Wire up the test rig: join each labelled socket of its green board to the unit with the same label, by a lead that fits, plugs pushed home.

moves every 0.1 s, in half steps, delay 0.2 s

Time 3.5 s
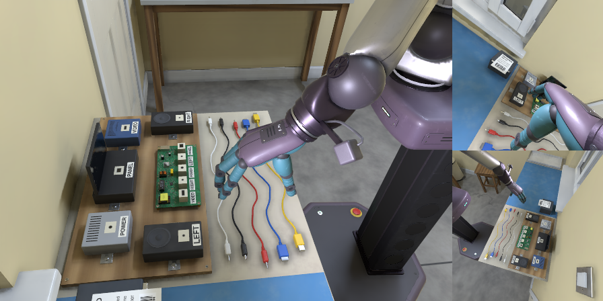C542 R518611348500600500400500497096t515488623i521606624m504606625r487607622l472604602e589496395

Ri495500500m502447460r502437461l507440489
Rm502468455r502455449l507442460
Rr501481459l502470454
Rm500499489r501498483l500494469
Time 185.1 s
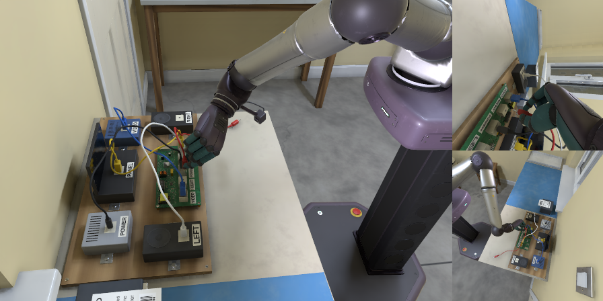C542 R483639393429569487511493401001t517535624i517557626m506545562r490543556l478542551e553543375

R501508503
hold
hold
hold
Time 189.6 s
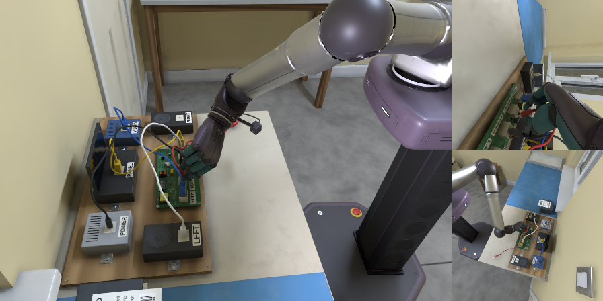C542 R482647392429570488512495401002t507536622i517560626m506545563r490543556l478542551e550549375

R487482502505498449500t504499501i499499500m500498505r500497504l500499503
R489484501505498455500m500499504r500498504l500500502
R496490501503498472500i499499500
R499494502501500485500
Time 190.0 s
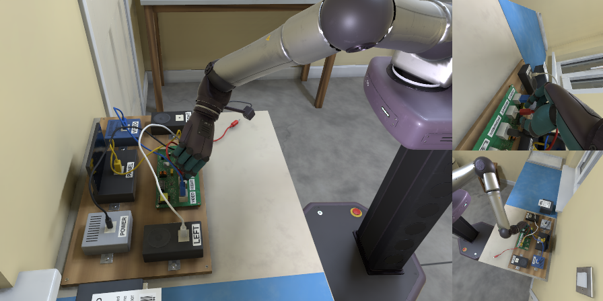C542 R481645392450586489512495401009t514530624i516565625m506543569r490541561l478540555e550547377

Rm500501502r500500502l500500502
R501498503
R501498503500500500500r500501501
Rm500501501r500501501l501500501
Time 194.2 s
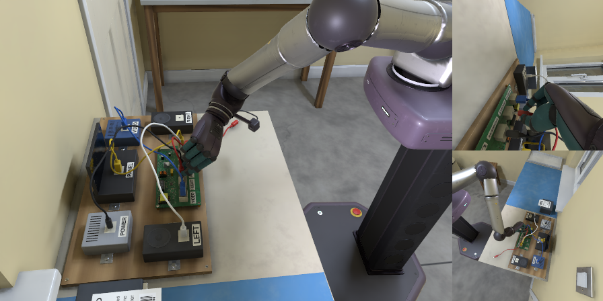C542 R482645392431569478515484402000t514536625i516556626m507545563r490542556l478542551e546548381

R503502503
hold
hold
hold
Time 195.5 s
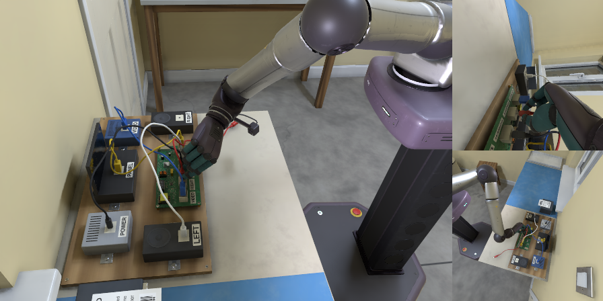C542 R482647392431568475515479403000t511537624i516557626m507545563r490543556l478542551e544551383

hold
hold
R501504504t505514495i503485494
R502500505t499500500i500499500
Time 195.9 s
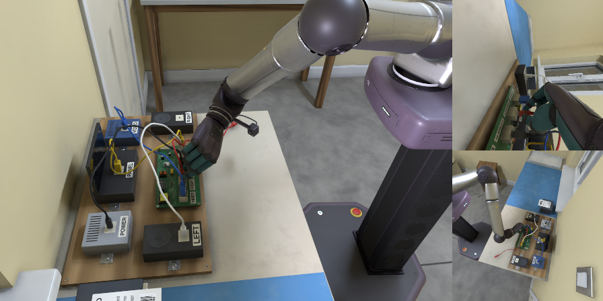C542 R482647392431567474515479403000t512537624i516557626m507545563r490543556l478542551e544552383

Rt500498500i500502500
R501498503501500496500t500496500i499503500
R498492499506500487500t502494500i499506499m500500502r500499502l500499501
R494486498513498475500t503494500m500499506r500496503l500498505
R491480495521498463500t503497500m500499504r500498506l500499504
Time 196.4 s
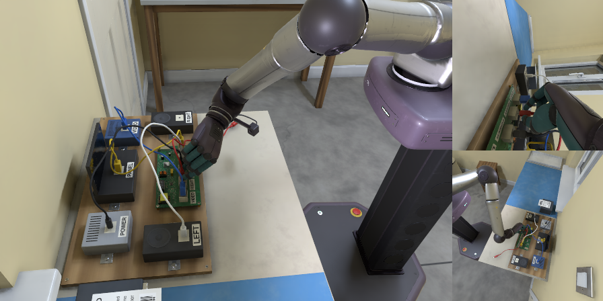C542 R482648392431568475515479403003t511535624i516560626m507545563r490543556l478542551e544552383

R489478496526498456500i500501500m500499507r500499504l501498504e526476475
R489478496526498456500i500499500r500500503l501499504
R491482497522498461500m500500505r500501504l501499504
R494488500515500474500
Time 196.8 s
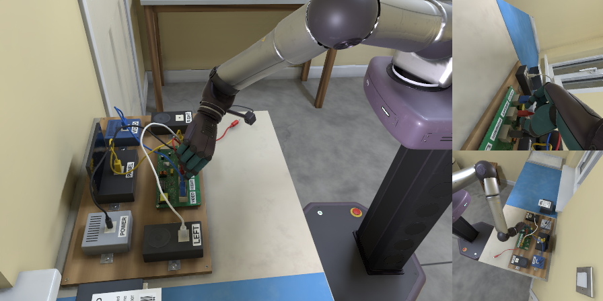C542 R481646392445582482513486402010t514530624i515565625m507544568r490540561l478540555e547547381

R497492501509500486500m499500502r500500503
Rl500500501
Rr500499502
hold
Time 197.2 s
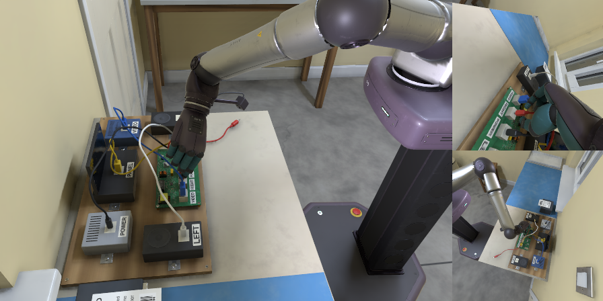C542 R481644392461592490512494401009t514530624i515564625m507544573r490541565l479539559e549546378

Rr499500502
hold
Rt501504500i501496500r499500500
Rr500500499
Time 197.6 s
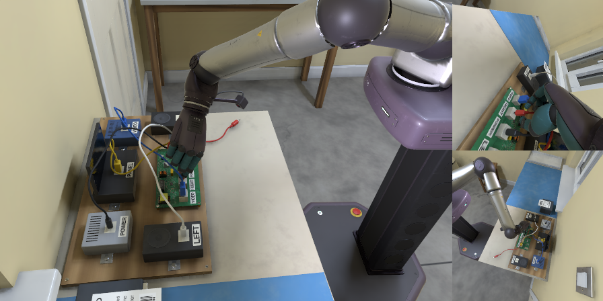C542 R481644392461592491512495401009t514530624i515564625m506544574r490540567l479539560e549546378

R499498502i500495500
Rt500503500i500495500
Rt500503500i500495500
Rt500501501i500500499
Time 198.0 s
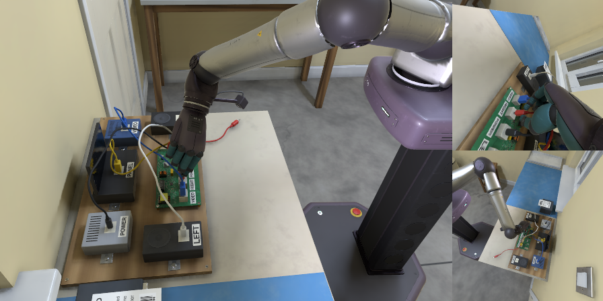C542 R480644392461592491512495401003t515533624i516560626m506544574r490540566l479539560e549546378

Rt501510497i502488496m500500499r500501499l500500499
Rt502521492i504478491m501500497r500500497l501500497
Rt503528488i505471487
Rm500500497r500500497l501501497
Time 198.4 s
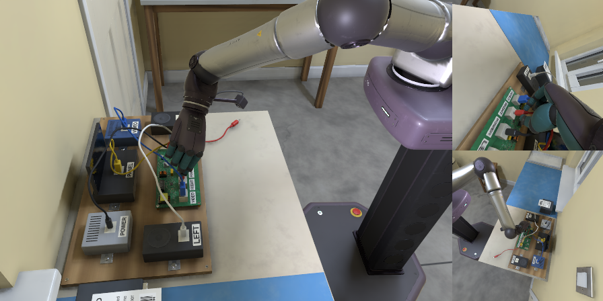C542 R480644392461592491512495401001t515535624i516557625m506544574r490540565l478539559e549546378

Rm500500497r500500497l501501497
Ri505472486m500500497
Rt503528488m500500497r500500497l500500498
Rm500500497r500501497l500500498
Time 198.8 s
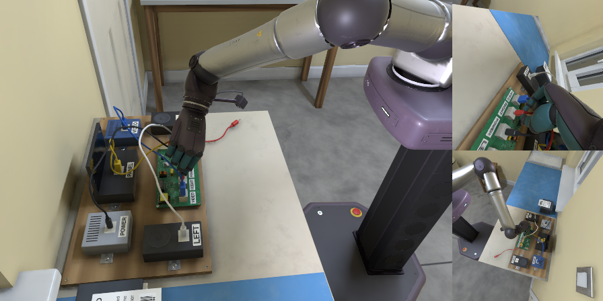C542 R480644392461592491512495401000t515535624i517556625m506544570r490540562l479540555e549546378

hold
R501500503m500500497r500501497l500501498
R503504503
R503508503
R502512505m500501498r500501499l500501499
R504516506
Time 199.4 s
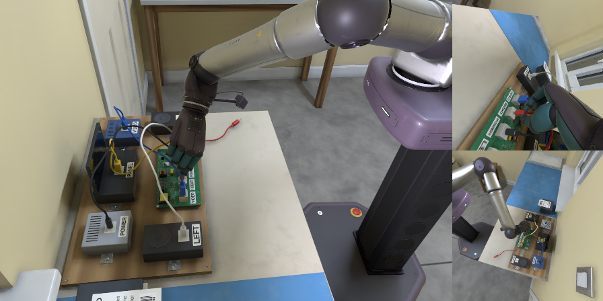C542 R480644392461592491512495401000t515535624i516556625m507544565r490541557l478541552e549546378

R504520508
R504522508r500502499
R504524508
R504526508
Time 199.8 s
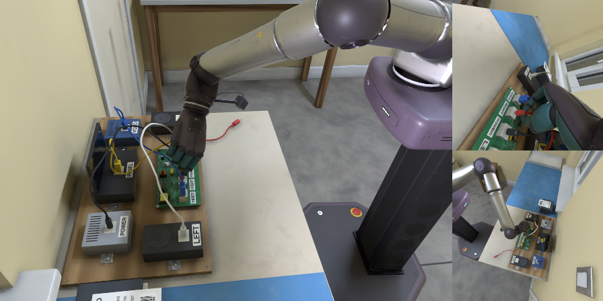C542 R481645392461591490512494401000t514536624i516556625m507545563r490542556l478541551e548547379

hold
hold
hold
R502506507
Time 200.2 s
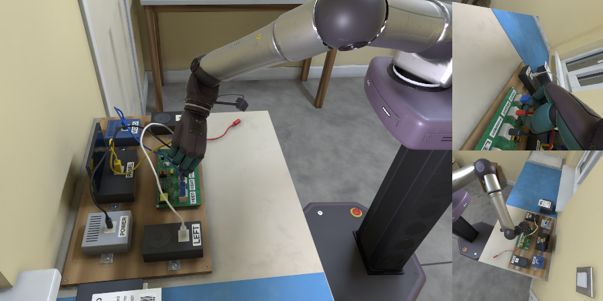C542 R481646392461591490512494401000t513536624i516556626m507545563r490543556l478542551e548547379

R502496507t505520492i504478490m500499502r499499502l500500501
R502494507t503506498i501494497m500499505r500499503l501498505
Rt502494500i499506499m500500507r500497508
R502498505t501492501i498507500m500500505r500498505l501498507
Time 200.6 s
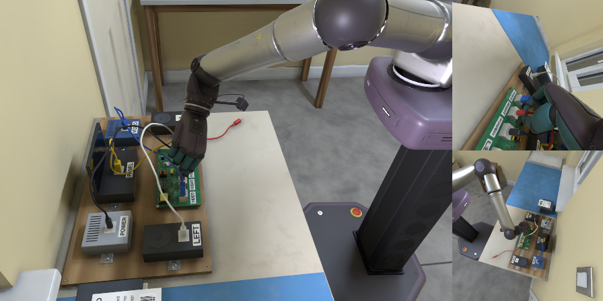C542 R481646392461592490512494401000t513536624i516557626m507545564r490543556l478542551e548547379

Rt502491501i499507500r500499503
Rt500495501i499505500m500500502r500500503
Rt500499500i500501500m500500502r500500504
Rr500500504
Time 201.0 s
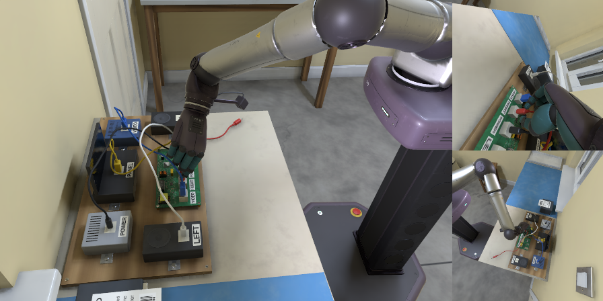C542 R481645393461592491512495401010t515530624i515564626m507544570r490541562l479539558e548547379

Rm499500502r500500504
R503500499i500499500
hold
Rm500499501
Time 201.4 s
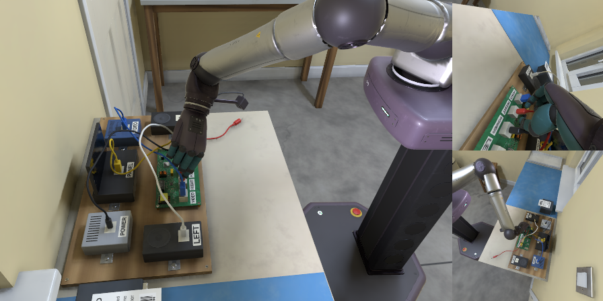C542 R481645393461592491512495401012t515529624i515566626m507544572r490540567l479539559e548547379

hold
hold
R509494503r499499499
R520488505501498498500
R538480513502496494500
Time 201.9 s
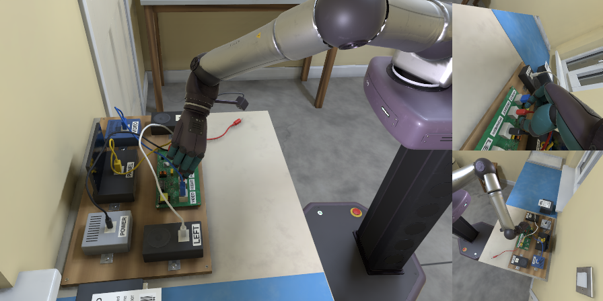C542 R481646393461592491512495401011t515529624i515565626m506543574r490540568l479539559e548547379

R551472524506492487500r500500499
R566466542512488479500e515480493
R577464558517482470500e510486495
R581470577522474461500
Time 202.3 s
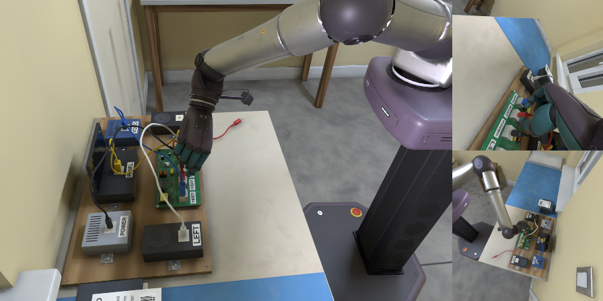C542 R486643394464593491513496401011t515529624i515565626m506543574r489539567l479539559e550544378

R582480592526470454500
R584498605531466447500
R586512612534466446500
R587522617534464444500
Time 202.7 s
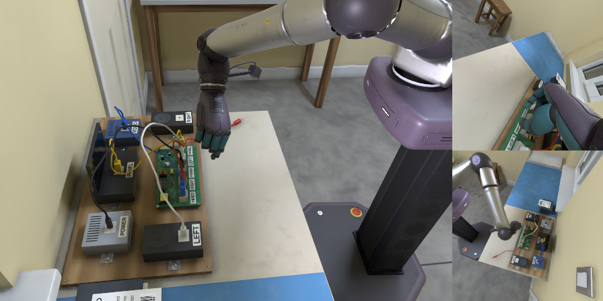C542 R500638405483599498526503404011t515529624i515565626m506543574r490540567l479539559e551542378

R587528617533464442500e466582512
R588534617533464442500e465576522
R587536617533464442500e469574523
R583536614534464444500
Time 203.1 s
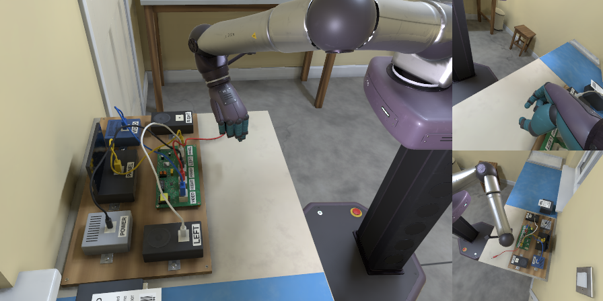C542 R515641424512598517547509412011t515529624i515565626m506543574r490540567l479539559e546551381

R576534609532464445500
R553532592527470452500
R523528574522474461500
R481522548515482474500
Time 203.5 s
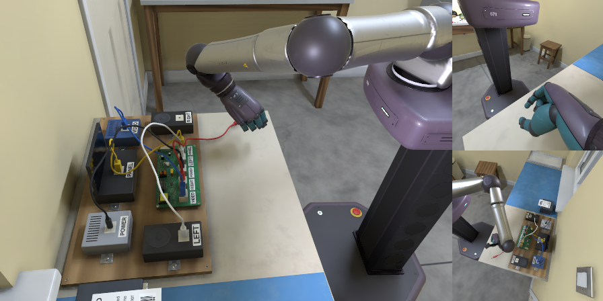C542 R529647444536584539566506425011t515529624i515565626m506543574r490540567l479539559e541564384

R447516526510488484500
R420512506
R406508497503498497500
R407506493
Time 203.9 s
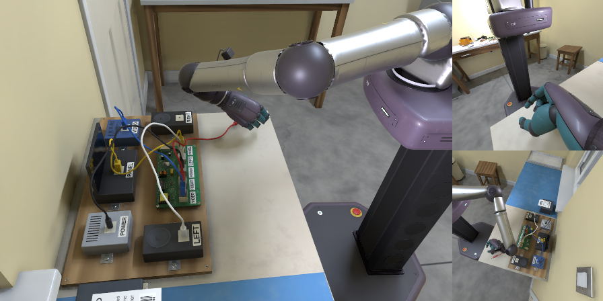C542 R529650454545572552575500434011t515529624i515565626m506543574r490540567l479539559e538576388

R418504493
R441504494
R461504495
R480502497
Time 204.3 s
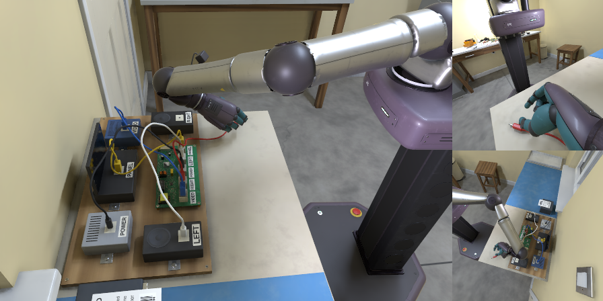C542 R514651453546570554576500435011t515529624i515565626m506543574r490540567l479539559e534581399

R489500501
hold
hold
hold
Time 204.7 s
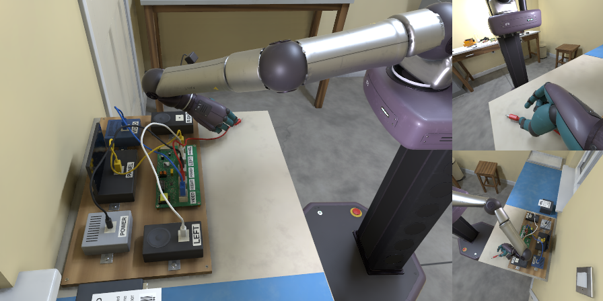C542 R508652452546571554576500435011t515529624i515565626m506543574r490540567l479539559e532582404

hold
R506502506
R512508513
R521516524500502500500
R527522533500504500500
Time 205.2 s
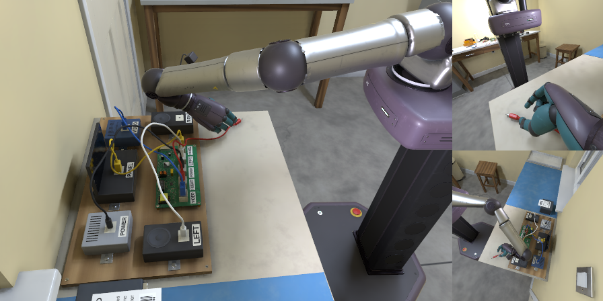C542 R508652453546571554576500435011t515529624i515565626m506543574r490540567l479539559e532582404

R528528535
R525530532499504502500
R517530523
R512526515
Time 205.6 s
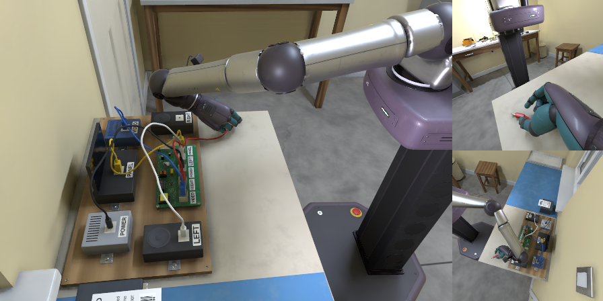C542 R512656458547571553575500434011t515529624i515565626m506543574r490540567l479539559e532584405

R506520506
R504514501500500500500
hold
hold
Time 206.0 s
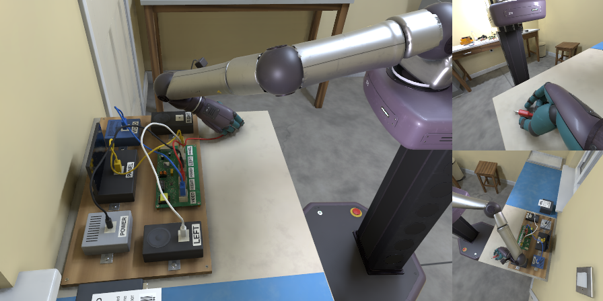C542 R514660460547571552574500433011t515529624i515565626m506543574r490540567l479539559e532586406

hold
R500494500
R501486498
R506472496497500501500
R515460493497500503500
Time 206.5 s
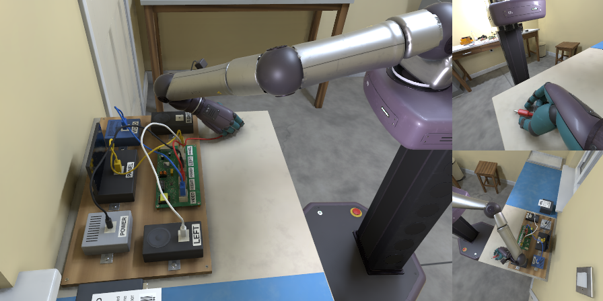C542 R514661460547571552574500433011t515529624i515565626m506543574r490540567l479539559e532587407

R537452492494500506500
R560452491491500507500
R577458491489500509500
R575468490488500511500
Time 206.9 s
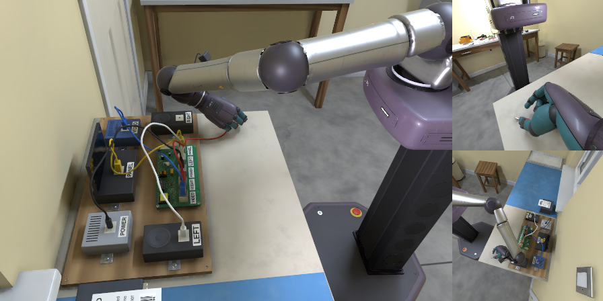C542 R517654458546573551574500433011t515529624i515565626m506543574r490540567l479539559e533582402

R546478490490500509500
R508488490491500507500
R461496491
R429502490
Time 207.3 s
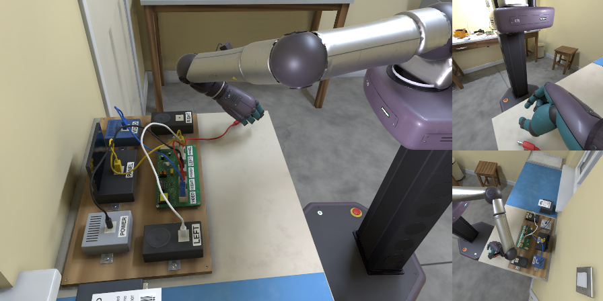C542 R527650456541579546574500433011t515529624i515565626m506543574r490540567l479539559e536573392

R416504492
R422506492
R441504494
R461502497
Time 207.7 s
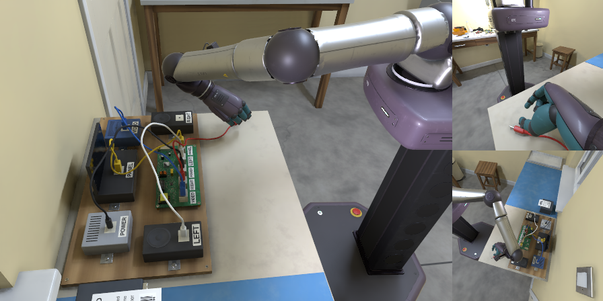C542 R516650455540580545574500433011t515529624i515565626m506543574r490540567l479539559e534573397

R477500498
hold
hold
R500500500
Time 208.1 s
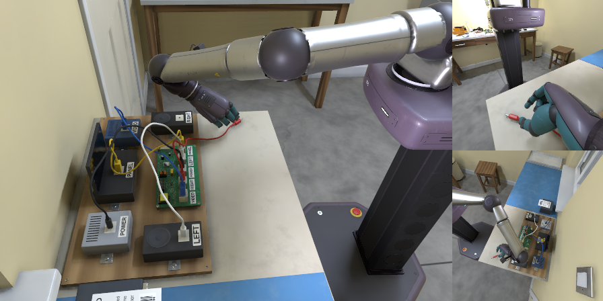C542 R509650454541580545574500433011t515529624i515565626m506543574r490540567l479539559e532576403

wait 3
R506504506
R512508513
R520518522
R526528528
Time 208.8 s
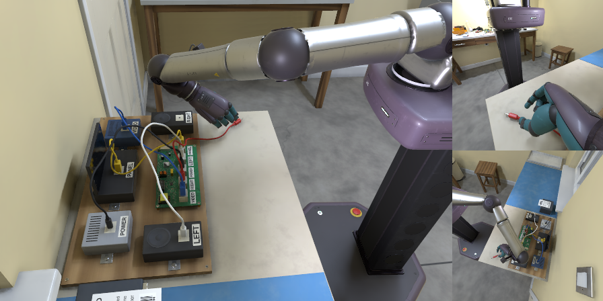C542 R509651454540580544574500433011t515529624i515565626m506543574r490540567l479539559e532576403

R527534531
R524536527
R517532519
R509528510
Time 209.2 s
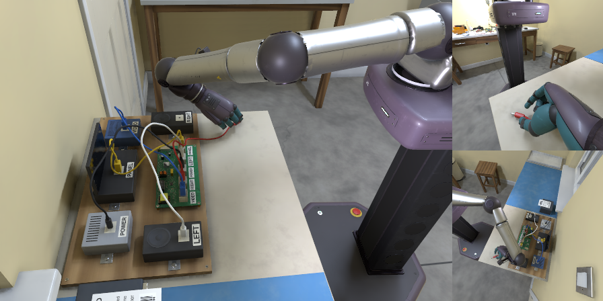C542 R513656458540580544574500433011t515529624i515565626m506543574r490540567l479539559e532578404

R505520504
R501514503
hold
hold
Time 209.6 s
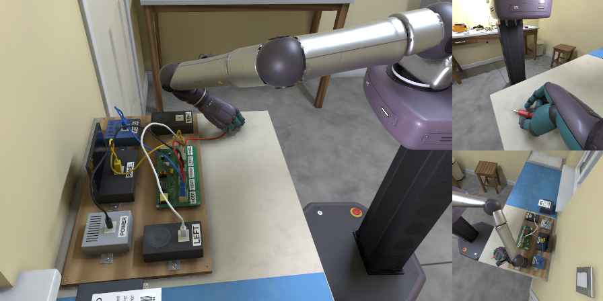C542 R514660460540580545574500433011t515529624i515565626m506543574r490540567l479539559e532581405

hold
Rt499504500i500495500
hold
Rt499505500i500494500
Rt500505500i501494500
Ri501494500
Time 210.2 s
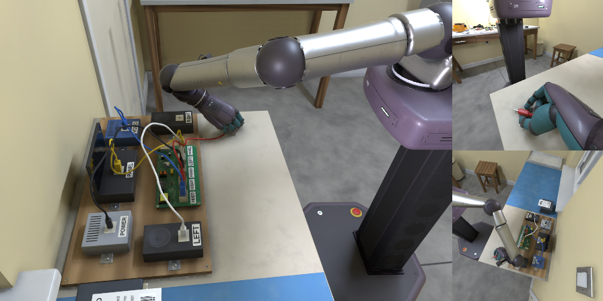C542 R514661460540580545574500433007t516531624i515562626m506543574r490540567l479539559e532582405

Rt499505500i501493500
Rt499506498i501493497r500501499
Rt501517493i503483492m500500498r500500497l500501498
Rt502527488i505474486m500500497l501500497
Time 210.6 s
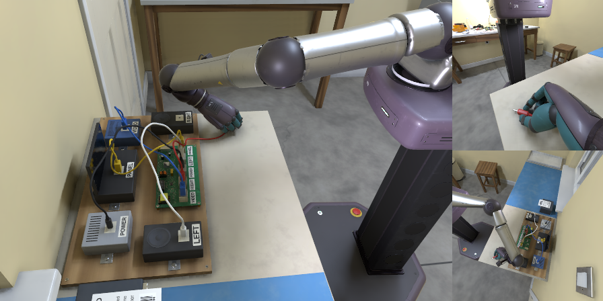C542 R514660460540580545574500433002t516534625i516558627m506543574r490540567l479539559e532582406

Rt502529487i505474486m500500497r500500497l501500497
Rt501520492i503481491m500500497r500500497l501501498
Rt500512496i502489496m500500497r500500497l501500498
Ri501488496m500500497r500500497l500500498
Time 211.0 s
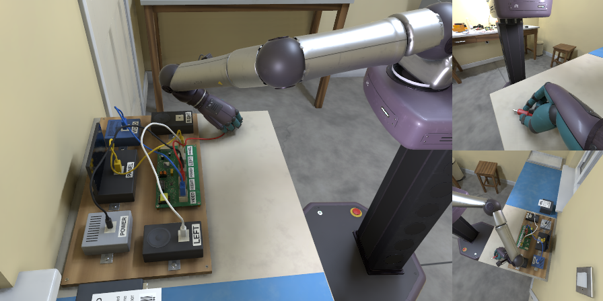C542 R514661460540580545574500433000t516535624i516556625m506543571r490540564l479539557e532582406

Rm500500497r500500497l500500498
Rm500500497l500500498
Rt501513496i503485495m500500497r500501497l500501498
R502500501t501512496i502487495m500500497l500501498
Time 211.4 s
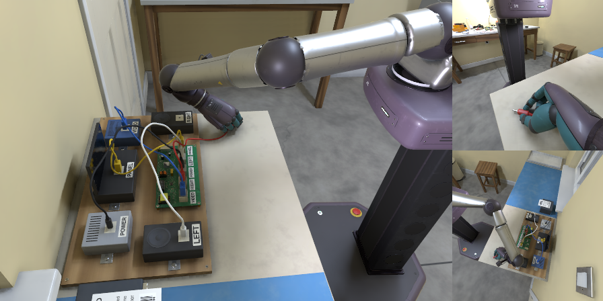C542 R514661460540580545574500433000t516535624i516557626m506543568r490540560l479540554e532582406

R504496501499500502500t501511496
R510488501t501511497i501488496m500501498r500501499l500501499
R522480503498502506500t501511497i502489496r500501499l500501499
R540470506497502509500t501511497m500501499
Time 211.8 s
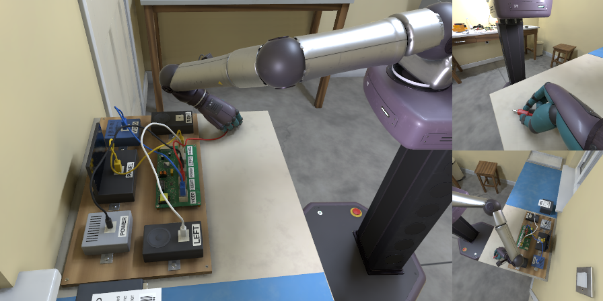C542 R514661460540580544574500433000t516535624i516557626m506544564r490540558l478541552e532582405

R561462508494504517500r500501499
R577456510491506526500i502490496
R580452509486510542500t501510497r500502499
R566448506480512559500t501513496i502488496
